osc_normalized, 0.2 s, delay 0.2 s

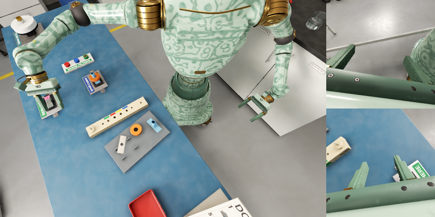R 381 -678 949, 55 7 -83, 14 -99 1, 58. L 313 288 666, 39 -75 -53, -91 -25 -32, 110. Base. Camera 713 -192 1570, -44 -1 -90, 2 100 -3

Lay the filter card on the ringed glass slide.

[0.130, 0.227, 0.013, 0.001, 0.005, -0.437, -0.39, 0.000, 0.000, 0.000, 0.000, 0.000, 0.000, -1.00, 0.000, 0.000, 0.000]
